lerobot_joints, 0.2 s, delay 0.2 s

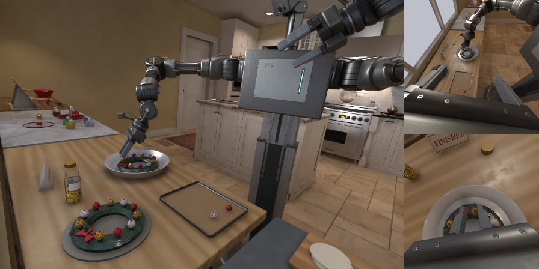R joints 85 67 -114 104 -47 -37 -29, 520 -521 68, 45 -26 -86, -51 -86 0, 26. L joints 95 39 -58 111 -63 30 -107, 464 63 478, -7 -83 -56, -95 23 -22, 110. Torso joints 776. Camera 1078 147 389, -85 -46 -25, -49 87 9
{"right_j1.pos": 84.9, "right_j2.pos": 66.6, "right_j3.pos": -114.4, "right_j4.pos": 104.3, "right_j5.pos": -47.1, "right_j6.pos": -37.0, "right_j7.pos": -29.2, "right_grip.pos": 24, "left_j1.pos": 94.7, "left_j2.pos": 39.1, "left_j3.pos": -57.8, "left_j4.pos": 111.2, "left_j5.pos": -62.6, "left_j6.pos": 30.3, "left_j7.pos": -106.6, "left_grip.pos": 100, "t1.pos": 776.1}

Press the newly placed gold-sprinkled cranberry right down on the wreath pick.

{"right_j1.pos": 83.2, "right_j2.pos": 64.2, "right_j3.pos": -114.2, "right_j4.pos": 102.6, "right_j5.pos": -46.4, "right_j6.pos": -37.5, "right_j7.pos": -28.3, "right_grip.pos": 24, "left_j1.pos": 94.8, "left_j2.pos": 39.1, "left_j3.pos": -57.7, "left_j4.pos": 111.4, "left_j5.pos": -62.6, "left_j6.pos": 30.3, "left_j7.pos": -106.4, "left_grip.pos": 100, "t1.pos": 776.0}
